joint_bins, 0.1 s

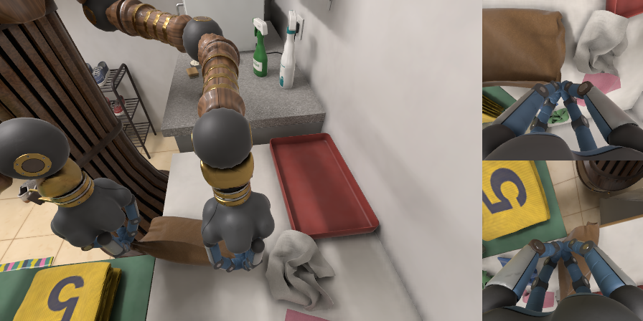R joints 76 85 -87 134 88 -96 3, 491 -344 944, 0 -1 -100, 59 81 0, 0, tips 0 -10 178, 11 2 179, -2 6 179, -12 -3 177. L joints -10 87 -84 55 81 -79 -60, 764 -297 944, 14 -19 -97, 60 80 -7, 5, tips 0 9 180, 7 -3 179, 1 -15 177, -7 -3 180. Torso joints 252. Base. Camera 834 -444 1419, -26 62 -74, 94 33 -5

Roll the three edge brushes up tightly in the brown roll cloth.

129 127 127 127 127 128 125 0 128 128 128 128 128 128 128 128 128 128 128 128 128 127 128 128 126 131 128 0 128 128 128 128 128 128 128 128 128 128 128 128 128 128 128 128
